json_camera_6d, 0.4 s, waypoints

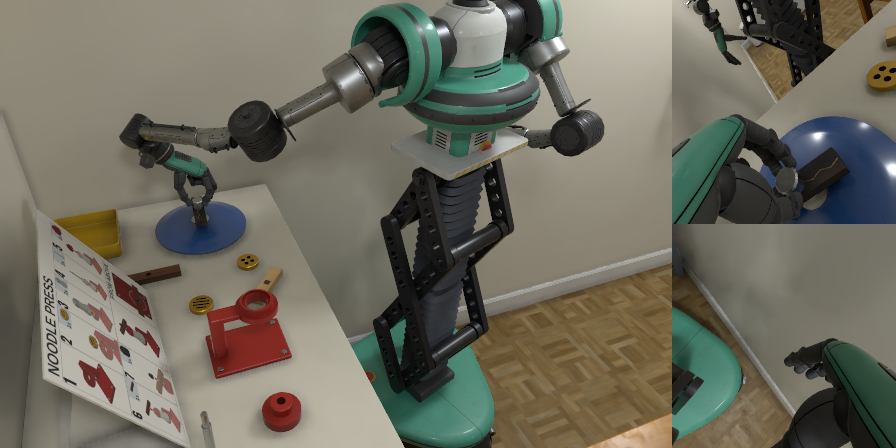R 346 -94 1673, 26 93 27, -59 -6 80, 96, tips 15 -12 123, 21 106 124, 4 106 125, -13 107 122, -28 104 102. L -348 -59 1354, 0 81 58, -96 15 -22, 22, tips 15 -29 124, 24 -66 125, 6 -66 124, -10 -41 65, -21 -40 59. Base. Camera 1711, 1 -81 -58
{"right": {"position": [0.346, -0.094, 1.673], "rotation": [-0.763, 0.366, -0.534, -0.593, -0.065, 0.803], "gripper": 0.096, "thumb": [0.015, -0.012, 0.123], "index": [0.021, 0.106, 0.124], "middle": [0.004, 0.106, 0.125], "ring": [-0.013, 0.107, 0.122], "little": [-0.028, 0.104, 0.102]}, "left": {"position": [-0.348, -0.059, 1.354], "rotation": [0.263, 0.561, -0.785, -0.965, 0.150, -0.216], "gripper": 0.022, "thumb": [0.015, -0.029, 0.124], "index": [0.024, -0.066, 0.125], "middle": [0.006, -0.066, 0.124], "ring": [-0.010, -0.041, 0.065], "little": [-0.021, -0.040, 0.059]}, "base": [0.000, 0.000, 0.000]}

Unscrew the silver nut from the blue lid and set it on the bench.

{"right": {"position": [0.346, -0.094, 1.673], "rotation": [-0.763, 0.366, -0.533, -0.593, -0.065, 0.803], "gripper": 0.096, "thumb": [0.015, -0.012, 0.123], "index": [0.021, 0.106, 0.124], "middle": [0.004, 0.106, 0.125], "ring": [-0.013, 0.107, 0.122], "little": [-0.028, 0.104, 0.102]}, "left": {"position": [-0.346, -0.056, 1.353], "rotation": [0.758, 0.383, -0.527, -0.652, 0.441, -0.617], "gripper": 0.005, "thumb": [0.017, -0.045, 0.118], "index": [0.022, -0.058, 0.123], "middle": [0.006, -0.060, 0.122], "ring": [-0.010, -0.041, 0.061], "little": [-0.020, -0.041, 0.055]}, "base": [0.000, 0.000, 0.000]}
